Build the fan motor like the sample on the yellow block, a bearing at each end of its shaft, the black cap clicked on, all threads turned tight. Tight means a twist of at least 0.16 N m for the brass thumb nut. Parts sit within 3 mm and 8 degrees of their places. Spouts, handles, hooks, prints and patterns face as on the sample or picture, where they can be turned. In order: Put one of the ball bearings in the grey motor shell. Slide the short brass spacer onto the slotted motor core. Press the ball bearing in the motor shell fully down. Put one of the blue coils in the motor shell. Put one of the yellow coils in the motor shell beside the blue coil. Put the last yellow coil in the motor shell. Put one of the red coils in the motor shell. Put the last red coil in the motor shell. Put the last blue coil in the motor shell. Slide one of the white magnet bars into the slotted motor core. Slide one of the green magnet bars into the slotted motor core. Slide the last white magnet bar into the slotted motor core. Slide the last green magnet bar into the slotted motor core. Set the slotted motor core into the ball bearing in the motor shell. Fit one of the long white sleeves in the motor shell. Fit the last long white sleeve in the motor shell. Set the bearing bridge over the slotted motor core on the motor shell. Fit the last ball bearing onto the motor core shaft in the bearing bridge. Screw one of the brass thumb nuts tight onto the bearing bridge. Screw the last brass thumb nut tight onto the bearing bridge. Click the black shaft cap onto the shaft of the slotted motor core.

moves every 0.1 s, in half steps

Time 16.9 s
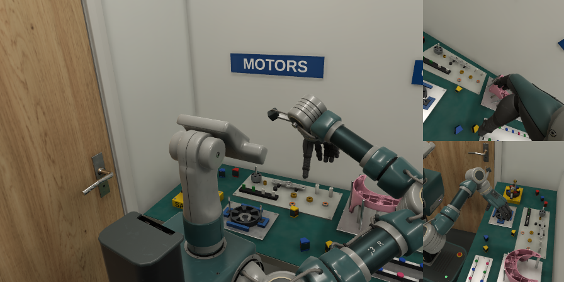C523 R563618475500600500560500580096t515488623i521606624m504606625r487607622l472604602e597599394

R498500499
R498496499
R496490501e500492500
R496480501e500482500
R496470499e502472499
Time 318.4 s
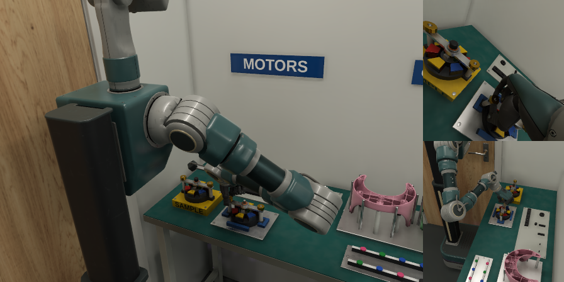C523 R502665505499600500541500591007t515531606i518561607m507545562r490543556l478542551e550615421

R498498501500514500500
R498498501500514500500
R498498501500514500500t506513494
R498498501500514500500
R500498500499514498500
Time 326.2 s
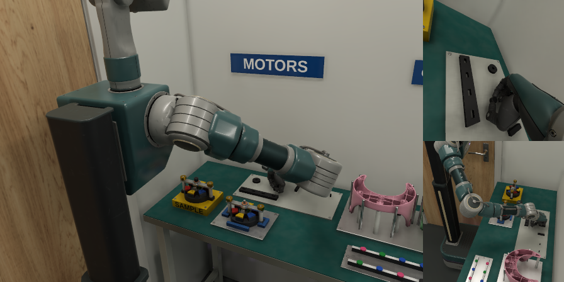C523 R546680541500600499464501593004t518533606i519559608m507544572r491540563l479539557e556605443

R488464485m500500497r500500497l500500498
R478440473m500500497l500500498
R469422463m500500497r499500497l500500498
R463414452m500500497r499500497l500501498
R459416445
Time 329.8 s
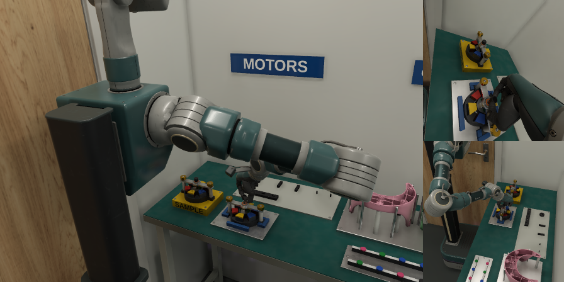C523 R514660498497600499464500593004t518533606i518558608m507545563r490542556l478542551e563586408

R498510499
R496510499
R496510499
R498508499
R498506499
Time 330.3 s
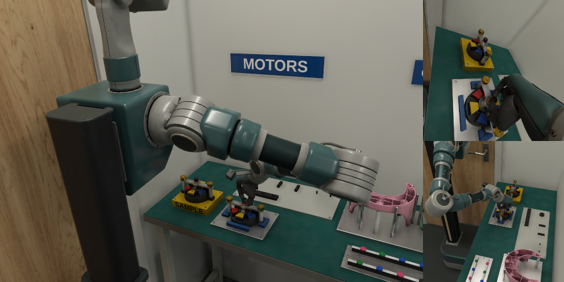C523 R514662498497600499464500593004t518533606i518559608m507545563r490542556l478542551e562587408

hold
hold
hold
Rt499502499i500497499
Rt500501500i500499500
Rt500499500i500501500
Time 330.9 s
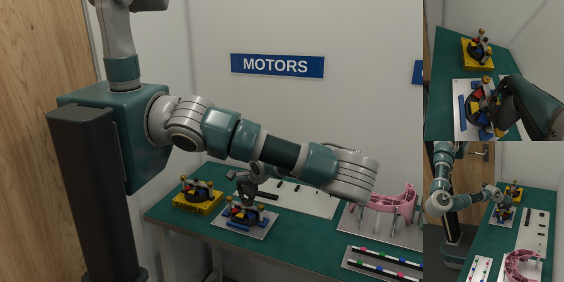C523 R514663498497600499464500593004t518533607i518559609m507545563r490542556l478542551e562588408

Rt500498500i500501500
Rt500497500i500502499
Rt500496501i500503500
Rt500497500i500503500
Rt500500499i500503500m500499503r500499502l501499502
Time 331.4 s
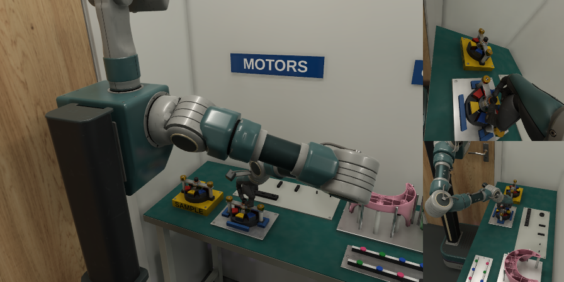C523 R514663498497600499464500593011t518528607i518563608m507545563r490542556l478542551e562587408

R498494501t500501499m500499506r500499504l500499503
R496486501l501497504
R496482501m500500506r500499506l501499505
R498484499m500500506
R498490499r500499505l500500503
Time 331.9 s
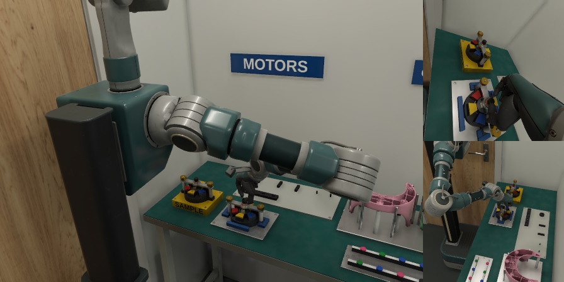C523 R514660498497600499464500593010t518529606i518564608m507544572r490540563l479539557e563586408

Rr500500502
R496498501r500500502l500500502
R498498501
hold
Rt500505500i500495500
hold
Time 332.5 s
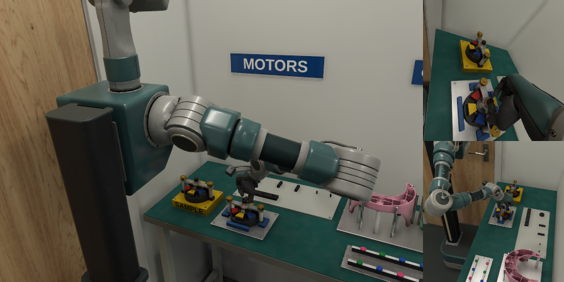C523 R514659498497600499464500593007t518531606i518562608m507544574r490540566l479539559e563586408

R499500498i500495500
Ri501495500
Rt500501500i501495500
Rt500502500i501495500
R496502499t499503500i500495500
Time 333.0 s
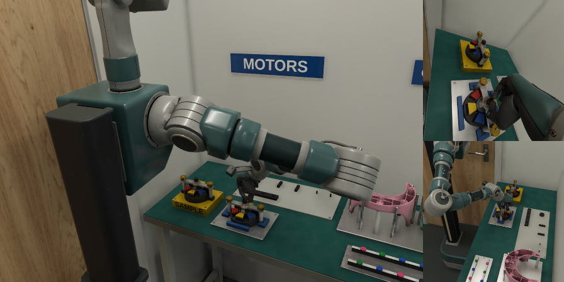C523 R514659498497600499464500593000t518535606i519555608m507544574r490540566l479539559e563586408

R496508499i500496500
R498512499t500503500
R499516498t500503500
R499520496t500504500
R499526496i500500501
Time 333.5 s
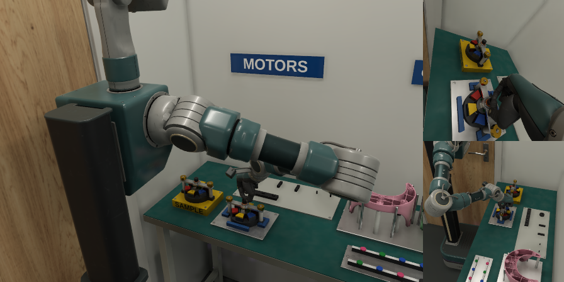C523 R514661499497600500464499593000t517540605i519551606m507544574r490540566l479539559e563587408

R499530496
R498536494t501502502
R498540494
R498546494t501501503
R498550494t501498503
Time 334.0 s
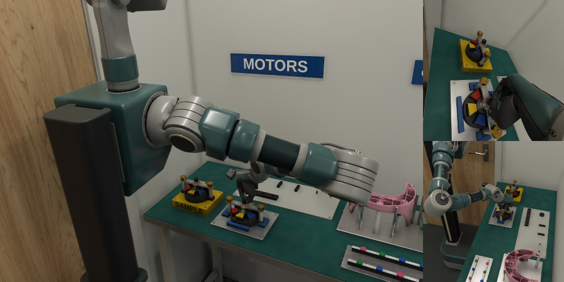C523 R514661499497600501464498593000t517540603i520551604m507544574r490540566l479539559e562587408

Rt501502501i500498501m500500499r500500499
Rt502509497i501492497m500500497r500500497l500500497
Rt503516494i502488494l501500497
R500540492i502488495m500500497r500500497
R498526492t503515496m500500497r500500497l501501498
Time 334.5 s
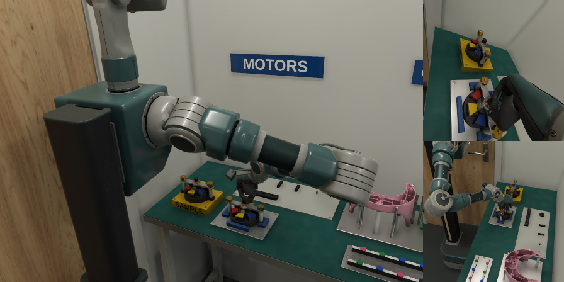C523 R514662499497600501464498593000t517539601i520551602m507544570r490540563l479539556e562588409

R498510492i502488496m500500497l500500498
R498492494m500500497r500500497l500500498
R499484496t501497504i499503504m499499506r500500504l500499504
R498486499t501502502i500500502r500500506
R496492499500500500500t501502500i500499500m500500505r499500505
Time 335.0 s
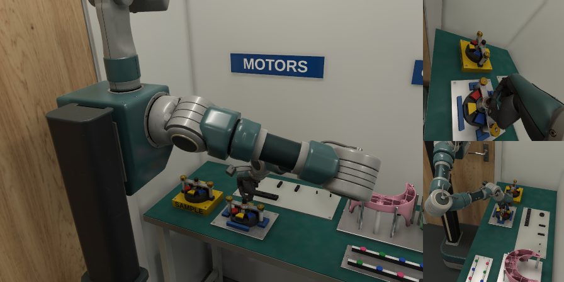C523 R514659498497600499464500593000t517540606i519552608m506543574r491540565l479539559e563586408

R496498499t502510495i502491495m500501499r499501500l500501500
Rt503516489i503484489m500500497r500500497l500500497
R498500499t503518488i504483488m500500497r500500497l501500497
Rm500500497r500500497l501501498
Rm500500497r500500497l501501498
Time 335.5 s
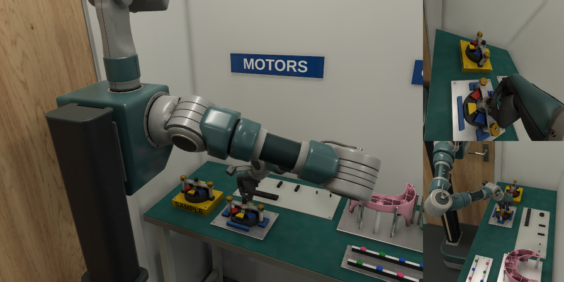C523 R514659498497600499464500593000t517541606i519550607m506543570r490540562l479540556e563586408

Rt503514491i503488491m500500497l500500498
Rt502509494i502492495m500500497r500500497l500500498
Rt501504497i501497498m500500497l500500498
Rt500500499i501500500m500500497r500501497l500501498
Rl500501498
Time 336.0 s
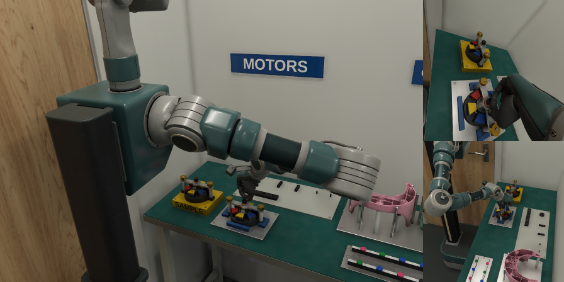C523 R514659498497600499464500593000t517540606i520551607m506544565r490541558l479540553e563586408

Rm500501500r500501500l500501500
R495482497t500497501i499503501m500501501l500500501
R495454495t498485507i498515505m500500505r500500503
R494430493t498474508i496528507m500499507r500499503l501498505
R494420491t497474506i496529505m500499508r500499507l500499503
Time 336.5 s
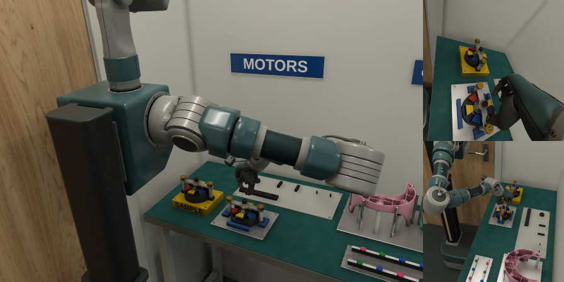C523 R514649497497600499464500593020t515522613i517571614m506543571r490540561l479540555e564582406

R492420494
R492430494t500492500l500500502
R495442495t500498500i499502500
R495454495
R495470497t501500499i500499500l500500502
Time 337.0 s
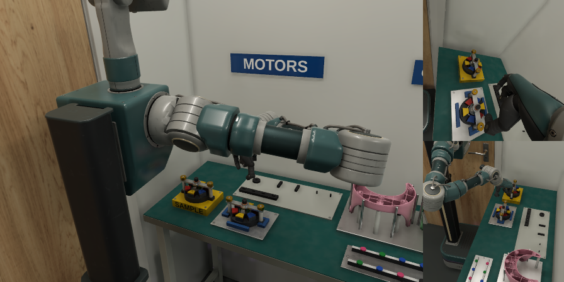C523 R513633496497600499464500593038t514510614i515584614m506543574r490540566l479539558e564574404

R496486499t501501500
Ri500499500
R498500499
hold
hold
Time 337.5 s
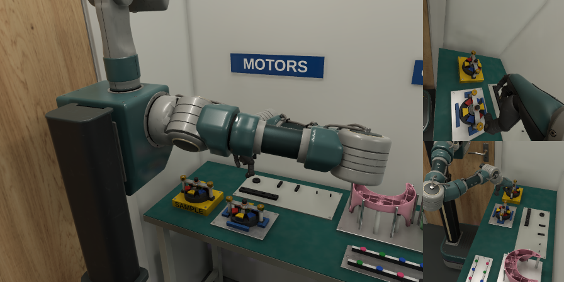C523 R513632496497600499464500593037t515511614i515583614m506543574r490540566l478539559e564574403

hold
hold
hold
hold
hold
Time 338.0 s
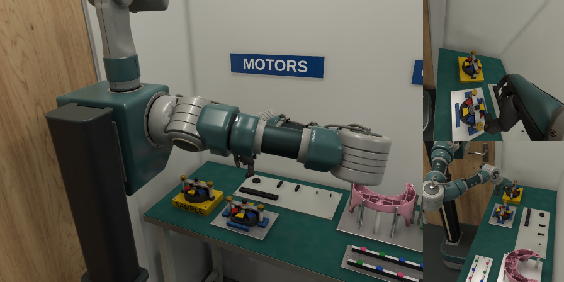C523 R513632496497600499464500593037t515511614i515583614m506543574r490540566l478539559e564574403

done
